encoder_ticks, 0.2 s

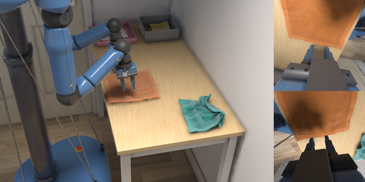R joints -28 -7 125 -3 -113 -63, 359 -79 82, 11 0 -99, 99 0 11, 38. L joints -16 -11 129 -2 -112 -75, 359 144 81, 11 0 -99, -99 0 -11, 37. Torso joints 667. Base. Camera 109 -1451 1093, 17 79 -60, 98 -21 0
1728,1969,3472,2011,765,1331,38,1870,1924,3512,2027,774,1193,37,667,0,0,2048

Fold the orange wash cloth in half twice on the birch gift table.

1763,2027,3409,2021,755,1299,38,1890,1990,3446,2036,758,1171,37,667,0,0,2048
